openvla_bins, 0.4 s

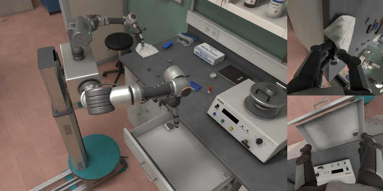R 130 87 1192, -1 71 70, -32 -67 67, 126, tips 0 -75 145, 23 74 147, 0 74 147, -23 74 147. L -10 -426 2033, 38 92 8, 40 -8 -91, 0, tips 0 6 146, 23 1 145, 0 -9 149, -23 1 145. Base. Camera 2056, 1 -71 -70

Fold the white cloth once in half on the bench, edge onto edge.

128 128 128 128 128 128 255 128 128 128 128 128 128 128 128 128 128 128 128 133 127 117 174 107 150 0 128 128 128 128 128 128 128 128 128 128 128 128 128 128 128
